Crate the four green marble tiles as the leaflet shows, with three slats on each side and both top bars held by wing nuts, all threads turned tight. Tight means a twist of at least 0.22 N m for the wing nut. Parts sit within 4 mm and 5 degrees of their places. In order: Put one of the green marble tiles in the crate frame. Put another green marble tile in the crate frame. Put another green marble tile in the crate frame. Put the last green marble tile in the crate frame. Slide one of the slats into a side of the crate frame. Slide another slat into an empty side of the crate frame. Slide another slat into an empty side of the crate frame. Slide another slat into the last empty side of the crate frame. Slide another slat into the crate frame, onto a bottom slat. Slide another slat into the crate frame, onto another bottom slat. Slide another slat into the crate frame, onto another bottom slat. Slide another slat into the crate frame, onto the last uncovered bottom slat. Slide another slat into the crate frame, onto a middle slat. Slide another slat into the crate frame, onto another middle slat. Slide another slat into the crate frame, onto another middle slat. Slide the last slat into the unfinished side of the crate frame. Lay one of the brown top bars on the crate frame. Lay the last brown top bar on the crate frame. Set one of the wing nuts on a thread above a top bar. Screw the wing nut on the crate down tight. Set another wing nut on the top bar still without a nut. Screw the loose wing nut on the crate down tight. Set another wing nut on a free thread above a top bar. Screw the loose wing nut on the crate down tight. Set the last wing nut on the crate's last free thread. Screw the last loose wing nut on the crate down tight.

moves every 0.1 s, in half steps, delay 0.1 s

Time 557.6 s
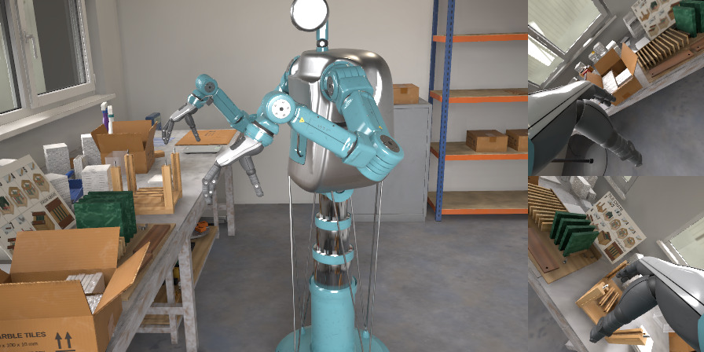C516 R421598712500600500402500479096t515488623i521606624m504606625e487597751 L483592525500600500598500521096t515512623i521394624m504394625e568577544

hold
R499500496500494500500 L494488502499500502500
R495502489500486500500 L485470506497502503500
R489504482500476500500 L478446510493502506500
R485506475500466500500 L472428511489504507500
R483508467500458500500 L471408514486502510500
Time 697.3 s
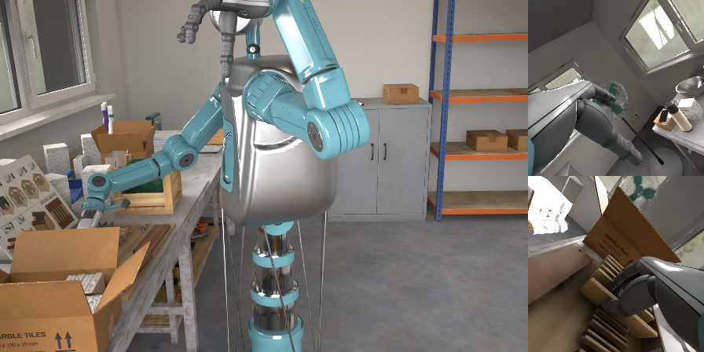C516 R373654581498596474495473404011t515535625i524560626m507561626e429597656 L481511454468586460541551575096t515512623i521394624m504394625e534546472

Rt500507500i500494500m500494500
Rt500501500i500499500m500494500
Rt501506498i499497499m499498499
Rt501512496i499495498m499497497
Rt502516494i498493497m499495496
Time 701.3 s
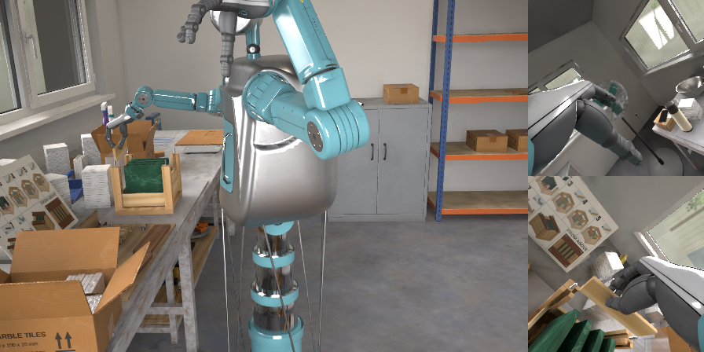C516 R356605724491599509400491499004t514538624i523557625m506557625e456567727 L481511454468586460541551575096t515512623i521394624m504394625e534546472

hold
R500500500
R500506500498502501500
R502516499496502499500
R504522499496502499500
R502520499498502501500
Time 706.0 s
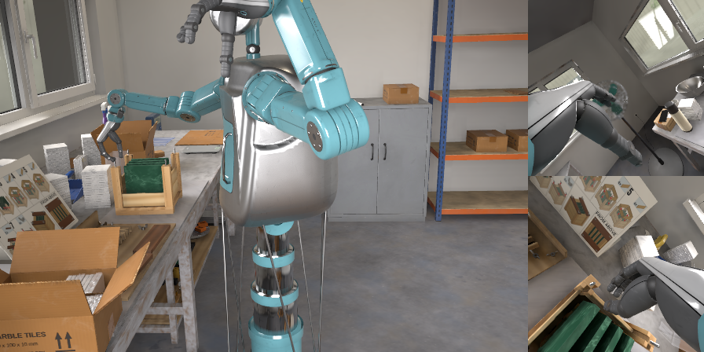C516 R356610715530595505406530488017t514531625i524563626m507562626e434569714 L481510454468586460541551575096t515512623i521394624m504394625e534546472

R520500369492464531500
R521512366489462530500
R522522368487462528500
R520530371486464526500
R516536372489464515500
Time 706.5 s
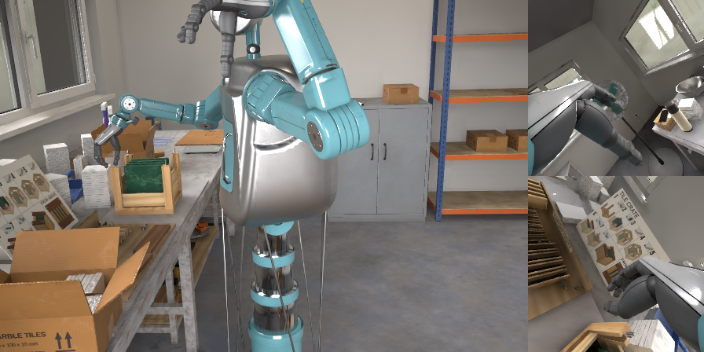C516 R361614682503600502411503455017t515531624i524563626m507563626e446579716 L481511454468586460541551575096t515512623i521394624m504394625e534546472

R514536372495464505500
R512536373498462501500
R514538372498462501500
R514536372498464501500
R515536374498464501500
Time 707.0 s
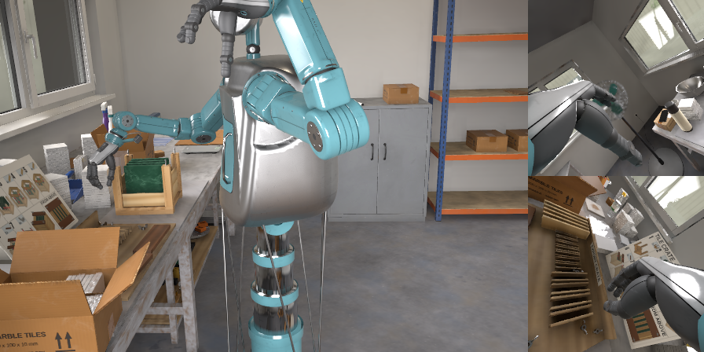C516 R364623648500600500430500428017t515531624i524563626m507563626e440589703 L481511454468586460541551575096t515512623i521394624m504394625e534546472

R515536374495464503500
R515536374491464506500
R515534376487464507500
R516536378486462508500
R515536376483462506500
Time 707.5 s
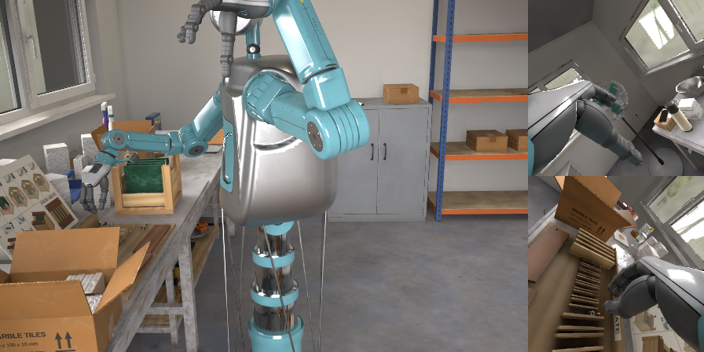C516 R368632615496600492458491410017t515531624i524563626m507563626e434595685 L481511454468586460541551575096t515512623i521394624m504394625e534546472

R515536376485464506500
R514534379485466504500
R515536382485466504500
R513536398486470504500
R509538417488474503500
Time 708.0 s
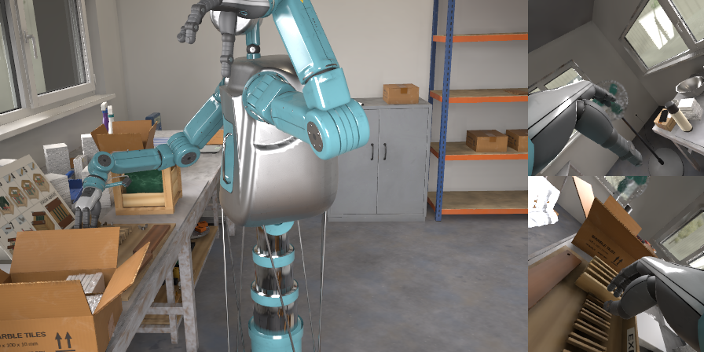C516 R372642584497597477487477403017t515531624i524563626m507563626e429597663 L481511454468586460541551575096t515512623i521394624m504394625e534546472

R506538443492484502500
R505536466
R502522485
hold
hold
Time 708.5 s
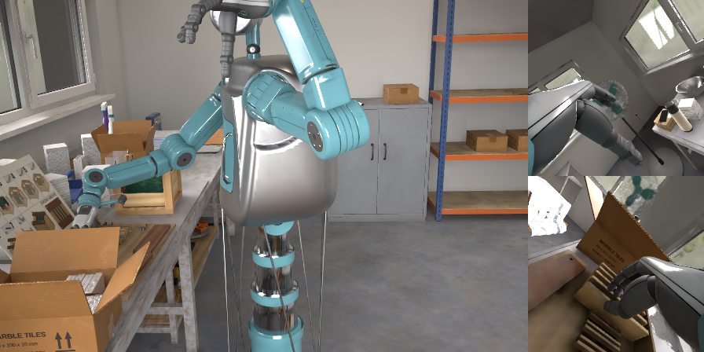C516 R373648575498597474495474404017t515531624i524563626m507563626e428595652 L481511454468586460541551575096t515512623i521394624m504394625e534546472

hold
R500502500
R499502498
R499510498
R499518498
R502522499
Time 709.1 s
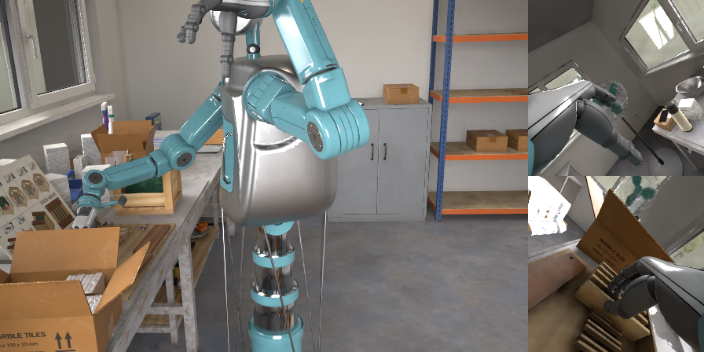C516 R373651575498597474494474404017t515531624i524563626m507563626e428595651 L481511454468586460541551575096t515512623i521394624m504394625e534546472

R500518500
R501514502
R499510502t501503500i500496500m500496500
Rt501506500i500494500m500494500
R500502500i500494500m500494500
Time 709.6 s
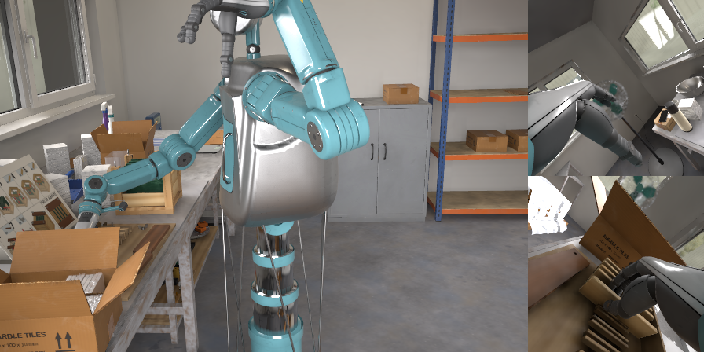C516 R372654575498597474494474404011t515533624i524560626m507559626e428595650 L481511454468586460541551575096t515512623i521394624m504394625e534546472

Rt500505500i500493500m500494500
Rt499500500i500493500m500499500
R500500500501500498500t500502499i499498499m500498499
Rt501508498i498497498m500496498
R500500500500500500500t502514496i498496497m499494497
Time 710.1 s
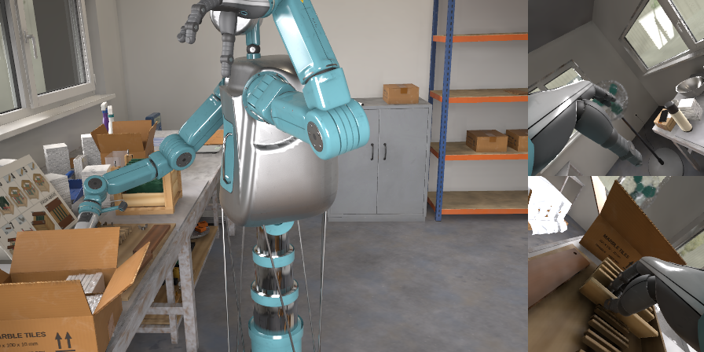C516 R373654575499597475494475403006t515535625i524555626m507556626e428595649 L481511454468586460541551575096t515512623i521394624m504394625e534546472

Rt502515495i499494497m499493497
R500494500504500501500
R499488498510500499500i499493498
R498480494522500498500
R498474494531500498500
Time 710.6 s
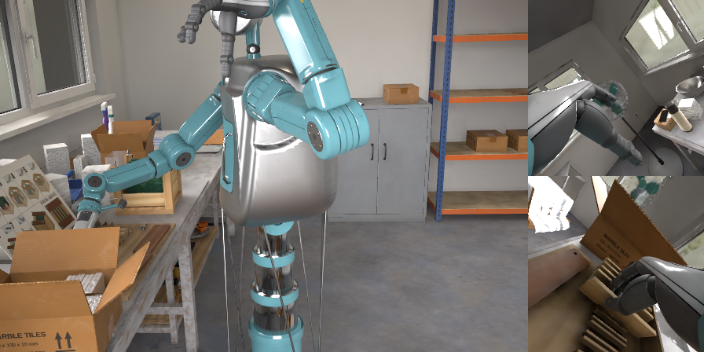C516 R373652575499598482494482402004t515536624i524555626m506556626e426594649 L481511454468586460541551575096t515512623i521394624m504394625e534546472

R500462500527500499500
R502452514516500500500
R506452548511498501500
R511458582509498502500
R514460610
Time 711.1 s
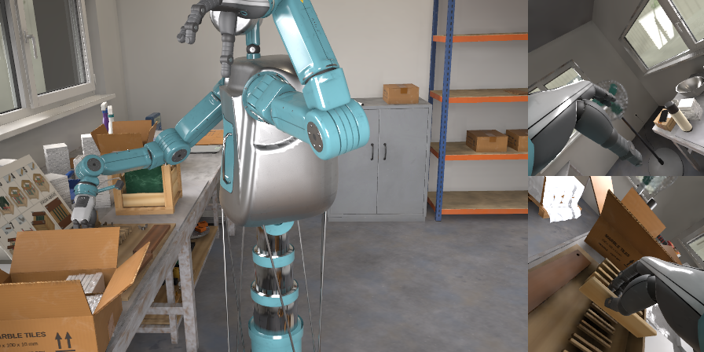C516 R374641584499600498495498400004t515536624i524555626m506556626e424592659 L481511454468586460542551575096t515512623i521394624m504394625e534546472

R516454624500498500500
R518452632496498501500
R516452632497498503500
R516452632497498503500
R516452634
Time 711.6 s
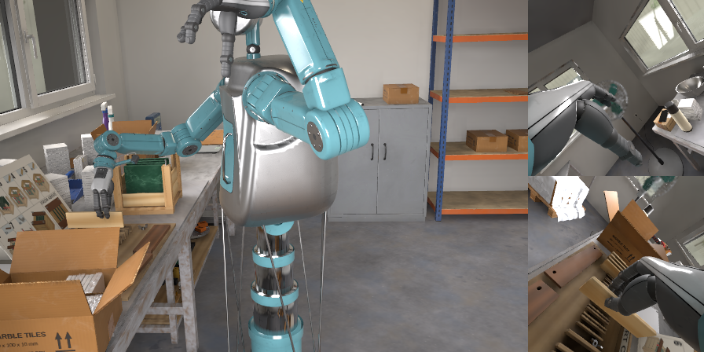C516 R378629618496600497496497400004t515536624i524555626m506556626e431591689 L481511454468586460542551575096t515512623i521394624m504394625e534546472

R516452634498496501500
R516452634496496501500
R516452634
R516452634499498502500
R516450632497498503500
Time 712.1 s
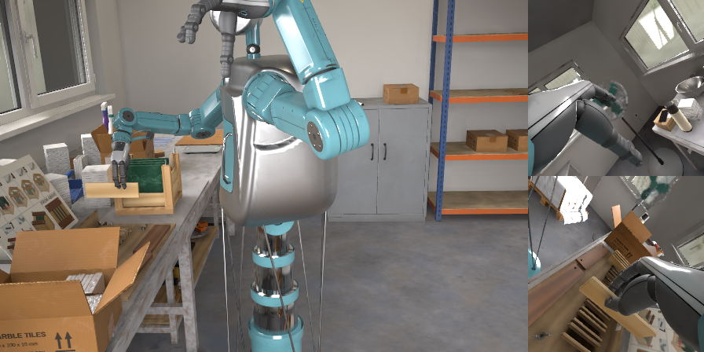C516 R382616652494600495498494400004t515536624i524555626m506556626e443580713 L481511454468586460542551575096t515512623i521394624m504394625e534546472

R516452632497498503500
R516452632
R516452632498498501500e545424552
R516456632498498501500e542428543
R517462630499498502500e535444530
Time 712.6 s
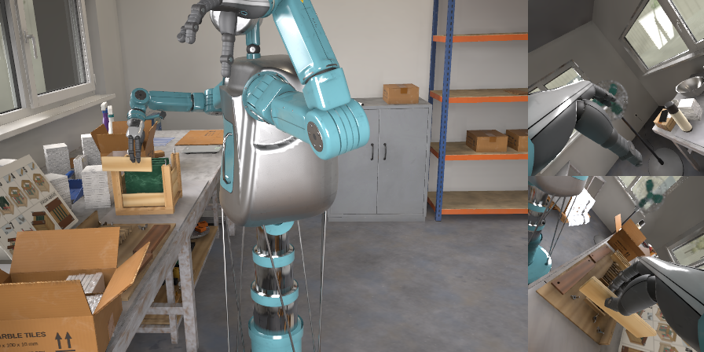C516 R387604687492599491500491400004t515536624i524555626m506555626e456562729 L481511454468586460541551575096t515512623i521394624m504394625e534546472

R516476618499498502500
R514492602
R508514572500498500500
R506528546
R504526522
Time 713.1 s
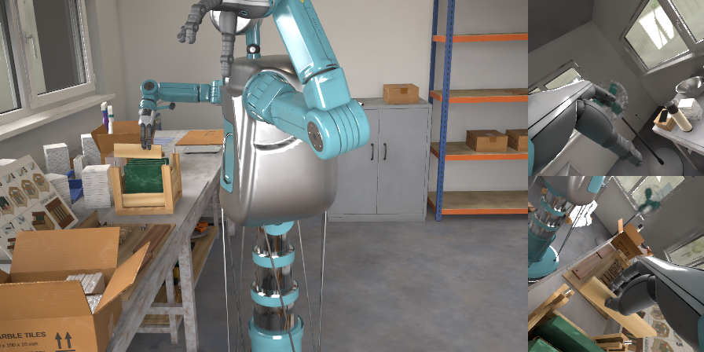C516 R390603709491599490502490401004t515536624i524555626m506555626e459559731 L481511454468586460541551575096t515512623i521394624m504394625e534546472

hold
hold
hold
hold
R499510496502502499500
R498520494
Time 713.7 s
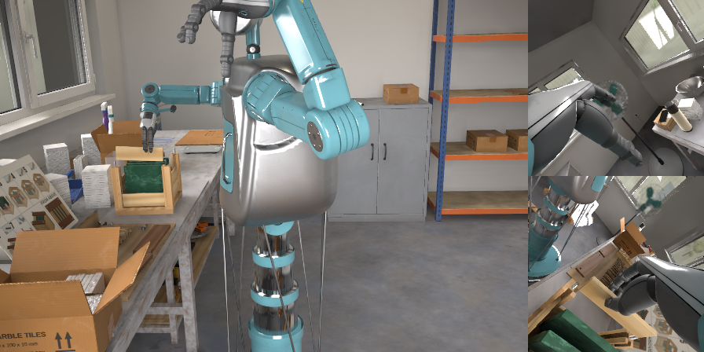C516 R390605710491599491501491400004t515536624i524555626m506555626e459560730 L481511454468586460541551575096t515512623i521394624m504394625e534546472

R499522496501500498500
R500516500
R502512499
R504510499
R504508499
